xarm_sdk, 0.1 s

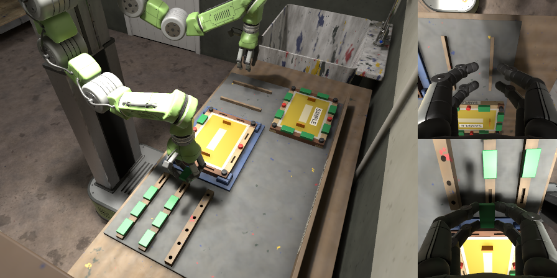R 493 -256 86, 1 -1 -100, -100 0 -1, 20, tips 18 -18 146, 18 18 146, -18 18 146, -18 -18 146. L 459 313 130, 0 0 -100, 0 100 0, 30, tips 18 23 146, 18 -23 146, -18 -23 147, -18 23 147. Base. Camera 801 -720 813, -31 62 -72, 89 45 0
right.set_servo_cartesian([492.8, -255.6, 85.6, -179.4, -0.3, -90.1])
right.set_gripper_position(134)
right.move_thumb(18.3, -18.1, 145.5)
right.move_index(18.4, 17.8, 145.5)
right.move_middle(-18.4, 17.5, 145.6)
right.move_ring(-18.4, -18.3, 145.7)
left.set_servo_cartesian([459.4, 313.3, 130.5, 179.7, 0.1, 179.8])
left.set_gripper_position(200)
left.move_thumb(18.2, 23.2, 146.4)
left.move_index(18.4, -22.5, 146.5)
left.move_middle(-18.4, -22.6, 146.5)
left.move_ring(-18.4, 22.7, 146.6)
base.move(0.0, 0.0, 0.0)

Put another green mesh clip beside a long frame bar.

right.set_servo_cartesian([509.5, -211.3, 89.1, -179.5, -0.2, -90.1])
right.set_gripper_position(36)
right.move_thumb(18.3, 1.3, 137.0)
right.move_index(18.4, -10.9, 131.2)
right.move_middle(-18.4, -12.1, 131.2)
right.move_ring(-18.4, 11.6, 130.6)
left.set_servo_cartesian([459.6, 313.5, 130.3, 179.8, 0.0, 179.8])
left.set_gripper_position(203)
left.move_thumb(18.2, 23.9, 146.7)
left.move_index(18.4, -23.1, 146.1)
left.move_middle(-18.4, -22.2, 146.6)
left.move_ring(-18.4, 22.3, 146.6)
base.move(-0.2, 0.0, 0.0)
